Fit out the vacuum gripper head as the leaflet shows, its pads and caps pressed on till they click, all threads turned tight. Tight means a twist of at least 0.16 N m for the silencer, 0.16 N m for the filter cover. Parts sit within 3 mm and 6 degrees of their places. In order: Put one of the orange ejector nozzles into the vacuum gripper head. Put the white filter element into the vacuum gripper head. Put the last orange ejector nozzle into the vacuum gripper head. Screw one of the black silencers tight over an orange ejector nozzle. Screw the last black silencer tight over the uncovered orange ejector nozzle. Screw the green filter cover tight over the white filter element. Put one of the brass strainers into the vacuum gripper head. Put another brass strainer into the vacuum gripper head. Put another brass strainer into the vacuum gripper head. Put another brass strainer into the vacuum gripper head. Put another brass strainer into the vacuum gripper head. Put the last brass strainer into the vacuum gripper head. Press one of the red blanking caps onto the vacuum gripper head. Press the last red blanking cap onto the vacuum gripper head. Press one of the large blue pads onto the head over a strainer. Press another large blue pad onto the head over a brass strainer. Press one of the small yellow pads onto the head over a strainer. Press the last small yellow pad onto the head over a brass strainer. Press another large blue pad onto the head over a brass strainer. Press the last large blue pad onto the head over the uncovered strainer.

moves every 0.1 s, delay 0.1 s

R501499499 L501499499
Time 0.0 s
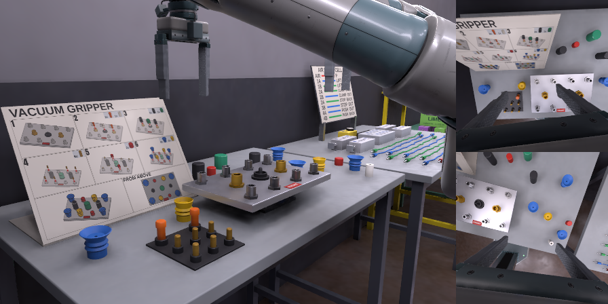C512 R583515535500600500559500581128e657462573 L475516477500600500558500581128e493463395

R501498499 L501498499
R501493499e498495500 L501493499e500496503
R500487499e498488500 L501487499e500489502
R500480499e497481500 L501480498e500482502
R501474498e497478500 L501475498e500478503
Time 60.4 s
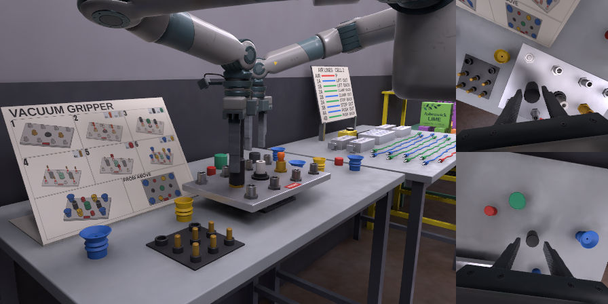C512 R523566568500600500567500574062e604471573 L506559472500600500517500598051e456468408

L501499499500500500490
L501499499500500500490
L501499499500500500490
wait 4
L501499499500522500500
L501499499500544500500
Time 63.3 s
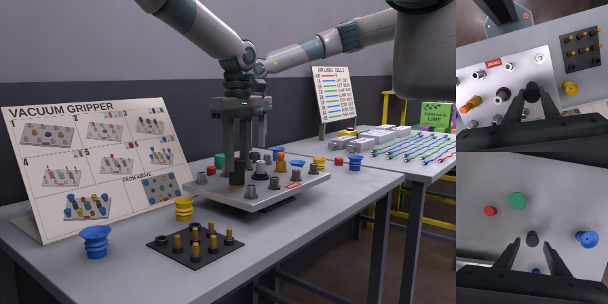C512 R523566568500600500567500574062e604471573 L506559472501600500419501441037e458451415

L500499500500564501500
L500499500500561500500
L500499500500543500500
hold
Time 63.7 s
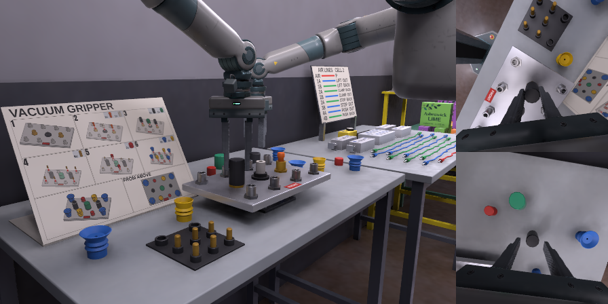C512 R523566568500600500567500574062e604471573 L506560472500600500401500512039e459448416

L500499499500509500490
L500499499501503500490
L500499499501502500490
hold
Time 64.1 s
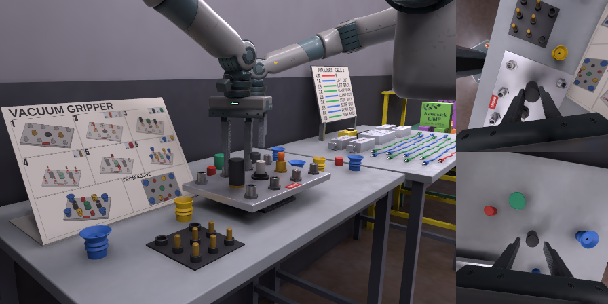C512 R524566568500600500567500574062e604471573 L506560472500600500403500524038e460447417

hold
hold
R500505499
R500512500
R500518500
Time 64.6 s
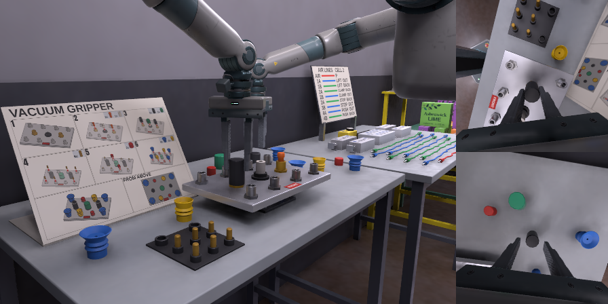C512 R523566568500600500567500574062e604471573 L506560472500600500403500524038e460447417

R500520500
R500518499
R501514499
R501508498
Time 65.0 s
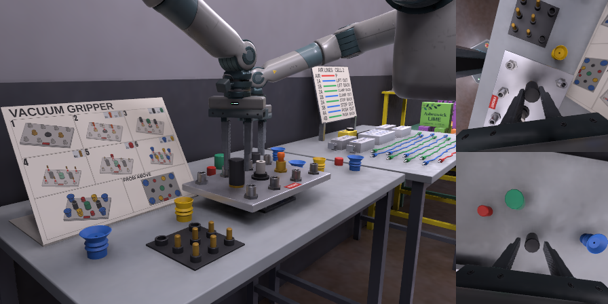C512 R523574568500600500567500574062e603475572 L506560472500600500403500524038e460447417

R501504499
hold
hold
R500499499
R500499499500500500466 L500499498500501500528
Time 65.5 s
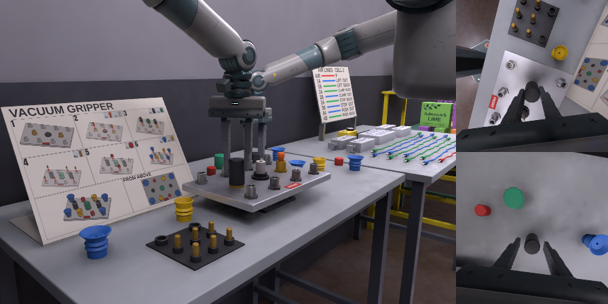C512 R523576568500600500567500574062e603477572 L506560472500600500403500524038e460447417

hold
hold
L501500499
hold
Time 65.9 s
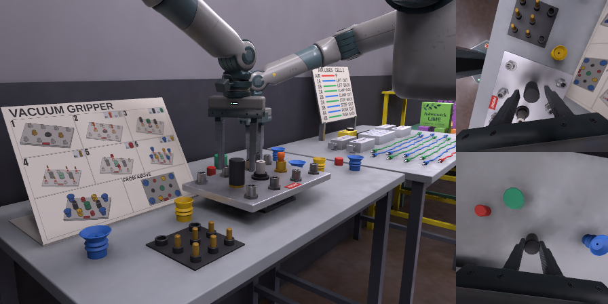C512 R523576568500600500567500574037e603477572 L506560472500600500403500525066e460447417

hold
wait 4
R502494499 L501498499500477500500e500502500
R502488498 L501497499500454500500
R503481492500499500500 L501497499500437500500
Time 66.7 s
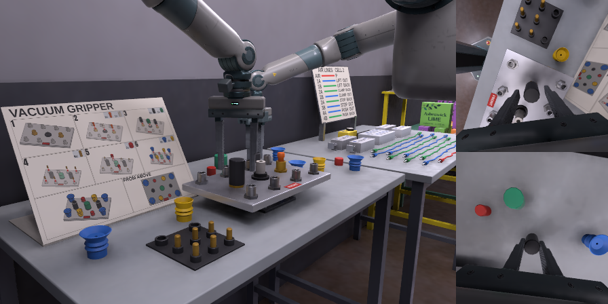C512 R523575568500600500567500574037e603477572 L506559472500600500401500510066e460447417

R504475483500497500500 L501497499500433500500e497508495
R506470473500493500500 L500497499500433501500
R508467465500490500500 L500495499500437501500
R510465458499486499500 L501486499500456500500
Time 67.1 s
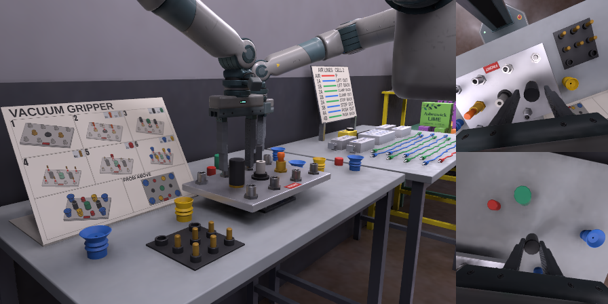C512 R525566562499600501563500577037e605472573 L506559472500600500424500435066e459449415

R511464452499482499500 L500477498500477500500
R512465447499479499500 L498472493500491500500e499480488
R514466444500477499500 L495474485500494500500
R514469441500476500500e489481496 L490480475500491500500
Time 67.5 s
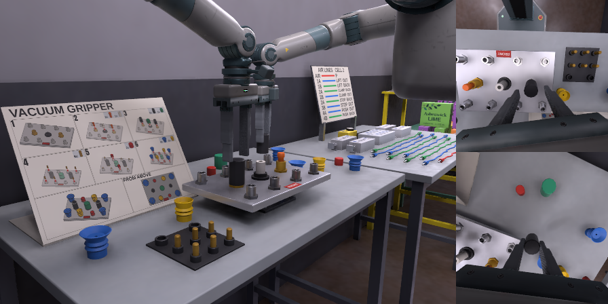C512 R529554545500600500545500589037e606465574 L506551471500600500448500415066e458447412

R514472440499476499500e486482495 L485488466500486500464
R513477440499478499500 L480497458500482500500
R513481443499479499500 L477503453500479500500
R512485448499482499500 L476509448499477500500
